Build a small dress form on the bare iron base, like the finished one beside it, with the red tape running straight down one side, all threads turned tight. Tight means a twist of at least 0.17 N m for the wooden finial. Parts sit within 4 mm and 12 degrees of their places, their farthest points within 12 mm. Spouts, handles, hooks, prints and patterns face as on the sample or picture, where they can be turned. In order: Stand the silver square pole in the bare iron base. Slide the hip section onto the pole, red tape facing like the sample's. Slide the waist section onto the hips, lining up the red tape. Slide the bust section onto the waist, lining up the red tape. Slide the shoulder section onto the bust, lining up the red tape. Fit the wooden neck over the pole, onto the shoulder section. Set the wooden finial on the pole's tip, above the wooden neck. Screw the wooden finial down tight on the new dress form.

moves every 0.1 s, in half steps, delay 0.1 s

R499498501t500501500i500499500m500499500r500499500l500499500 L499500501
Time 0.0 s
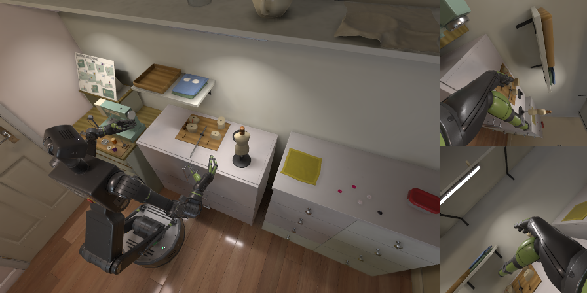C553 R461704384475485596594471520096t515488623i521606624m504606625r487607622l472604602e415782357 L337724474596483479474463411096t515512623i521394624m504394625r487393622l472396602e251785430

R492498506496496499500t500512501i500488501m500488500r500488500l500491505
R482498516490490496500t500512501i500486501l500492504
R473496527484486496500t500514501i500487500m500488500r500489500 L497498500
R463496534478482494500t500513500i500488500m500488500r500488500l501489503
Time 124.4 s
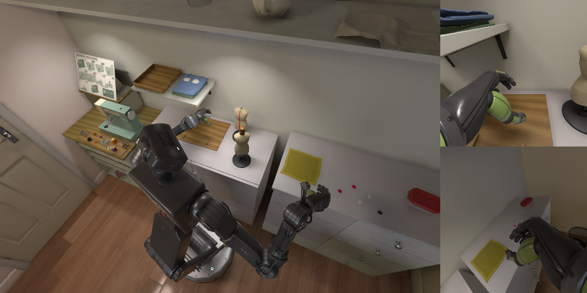C553 R582701346514557581598501483027t515526624i521568626m504568625r488568621l472571610e529741282 L462739492539587531509530405070t515496625i524411625m506411625r490460566l478461560e380743446

L412556528500484506500e420490475
L414550538495486506500
L412542549490486505500
L410536556486486503500
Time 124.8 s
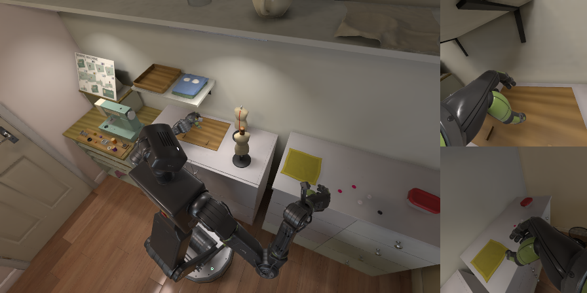C553 R582701346514557581598501483027t515526624i521568626m504568625r488568621l472571610e529741282 L443751499532588534518530406070t515496625i524411625m506411625r490460566l478461560e363742440

L411530559482488499500e446462494
L411530559480488495500e450460495
L416532559478486494500e462468495
L422538556477486493500
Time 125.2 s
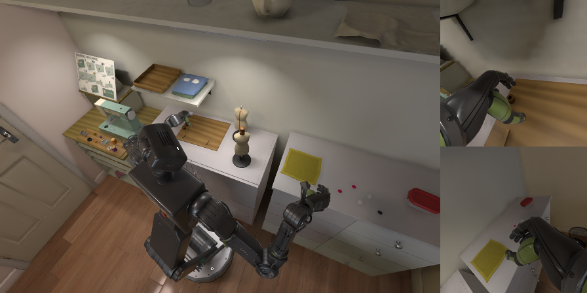C553 R582701346514557581598501483027t515526624i521568626m504568625r488568621l472571610e529741282 L424759511531592525527516405070t515496625i524411625m506411625r490460566l478461560e351734438

L436540550480488492500
L454540539483490492500
L473528524488492495500
L488510510
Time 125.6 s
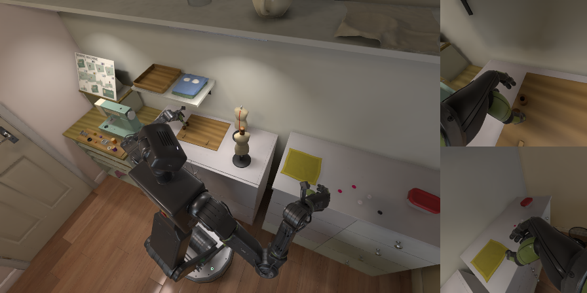C553 R582701346514557581598500483027t515526624i521568626m504568625r488568621l472571610e529741282 L412768521535593513535500406070t515496625i524411625m506411625r490460566l478461560e348732437

hold
hold
hold
hold
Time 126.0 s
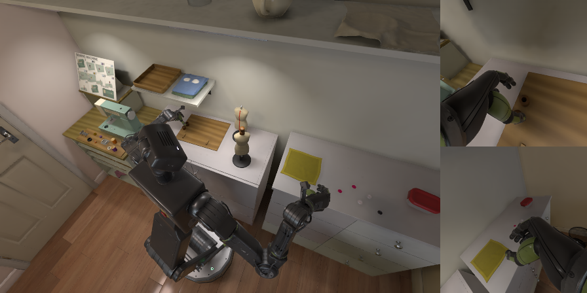C553 R582701346514557581598501483027t515526624i521568626m504568625r488568621l472571610e529741282 L411768522535593513536499407070t515496625i524411625m506411625r490460566l478461560e348732438

hold
L503498497
hold
hold
L499500499i500502500m500501500
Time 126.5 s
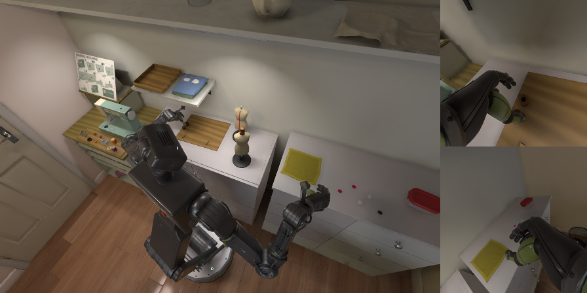C553 R582701346514557581598501483027t515526624i521568626m504568625r488568621l472571610e529741282 L411768521535593513536500407070t515496625i524411625m506411625r490460566l478461560e349732438

L503504500t500491500i500506500m500505500
L506510500
L511514500t500497500i500505500m500505500
L513520501t500497500i500504500m500505500
